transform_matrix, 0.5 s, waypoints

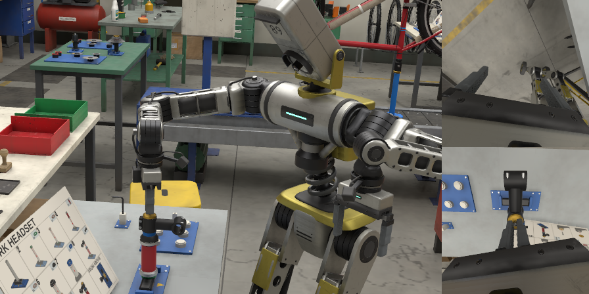R 471 -161 953, -1 0 -100, 49 87 -1, 8. L 300 380 1032, 0 0 -100, 0 -100 0, 110. Base. Camera 1401 1160 1662, -63 -71 -31, -76 65 5
right matrix: -0.873 0.488 -0.005 0.471 0.488 0.873 -0.003 -0.161 0.003 -0.005 -1.000 0.953; gripper: 0.008
left matrix: 1.000 0.000 0.000 0.300 0.000 -1.000 0.000 0.380 0.000 0.000 -1.000 1.032; gripper: 0.110
base: 0.000 0.000 0.000

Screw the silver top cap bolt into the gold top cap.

right matrix: 0.047 0.999 -0.005 0.471 0.999 -0.047 -0.003 -0.160 -0.003 -0.005 -1.000 0.953; gripper: 0.000
left matrix: 1.000 0.000 0.000 0.300 0.000 -1.000 0.000 0.380 0.000 0.000 -1.000 1.031
